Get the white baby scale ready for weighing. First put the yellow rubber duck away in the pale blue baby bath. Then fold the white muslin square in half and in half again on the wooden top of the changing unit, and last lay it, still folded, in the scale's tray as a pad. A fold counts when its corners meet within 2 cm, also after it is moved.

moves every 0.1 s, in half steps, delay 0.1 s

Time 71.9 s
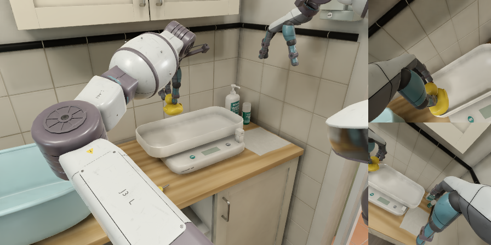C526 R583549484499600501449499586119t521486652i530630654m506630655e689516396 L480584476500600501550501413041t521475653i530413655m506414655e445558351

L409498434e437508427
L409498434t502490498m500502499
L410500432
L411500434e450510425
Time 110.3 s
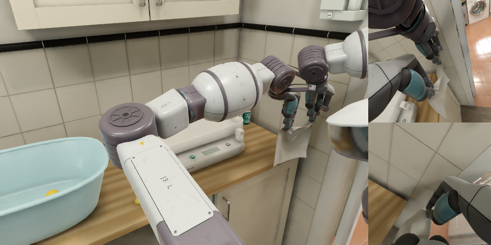C526 R617602468498600503585500552000t520550651i526566653m509556578e693522399 L589602456512599505447510416000t521454654i525437655m509444579e470566374

hold
hold
hold
hold
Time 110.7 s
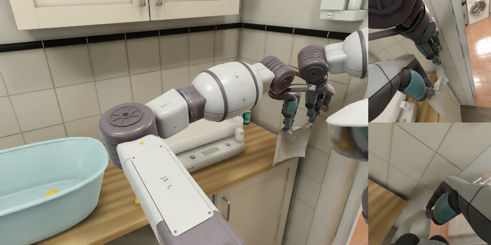C526 R617602468498600503585500552000t520550651i526566653m509556578e693522399 L589602456512599505447510416000t521454654i525437655m509444579e470566374

hold
hold
hold
hold
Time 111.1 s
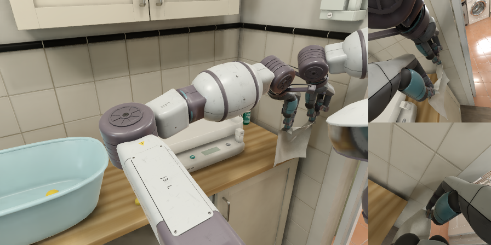C526 R617602468498600503585500552000t520550651i526566653m509556578e693522399 L589602456512599505447510416000t521454654i525437655m509444579e470566374

hold
hold
hold
hold
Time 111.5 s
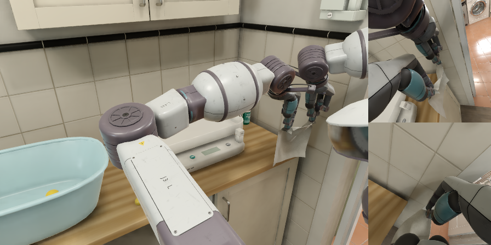C526 R617602468498600503585500552000t520550651i526566653m509556578e693522399 L589602456512599505447510416000t521454654i525437655m509444579e470566374

R500504500 L500504500
R500520500 L500520500
R499540502 L499540502
R499568504e494524523 L499568504
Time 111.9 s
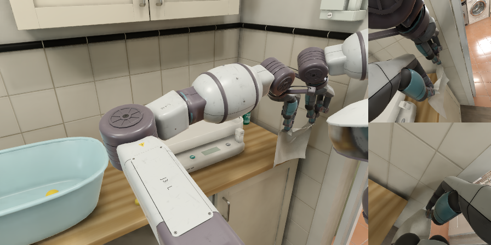C526 R617606468498600503585500552000t520550651i526566653m509556578e693523401 L589606456512599505447511416000t521454654i525437655m509444579e470569374

R498586506e489530530 L498588506e494542504
R494594511e483528534 L494596511e495548502
R490588518 L489588519e497550503
R479572535 L478570537e497542501
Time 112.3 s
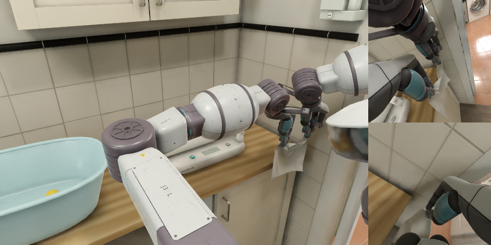C526 R616624470498600502585500552000t520550651i526566653m509556578e689529407 L588624458512599505447510416000t521454654i525437655m509444579e469578375

R469552553 L468550554
R462530565 L463528563
R462518565 L463522563
R463506563 L465508564
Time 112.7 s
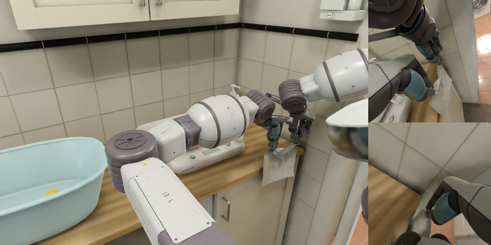C526 R609632482499600502585500552000t520550651i526566653m509556578e677529416 L581632470512599504447510416000t521454654i525437655m509444579e470584376

R463500561 L463500563e514504509
R466496560 L464494559e511498506
R467492558 L467492556
R469490553 L470490553
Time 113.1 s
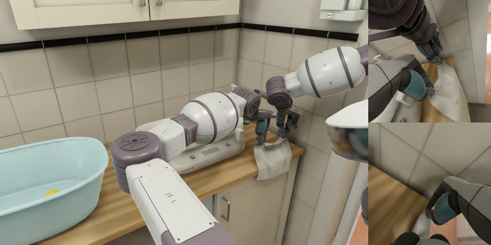C526 R602631495498600502585500552000t520550651i526566653m509556578e666528422 L574632483512599504447510416000t521454654i525437655m509444579e473586378

R470488549 L471488551
R476486544 L473486546
R478486539e479514516 L480488538
R488492523e494516511 L488492521
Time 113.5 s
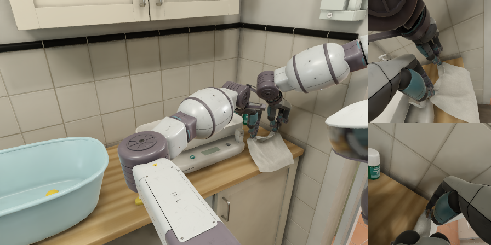C526 R596629504498600502585500552000t520550651i526566653m509556578e658529425 L568629492512599504447510416000t521454654i525437655m509444579e476586380

hold
hold
hold
hold
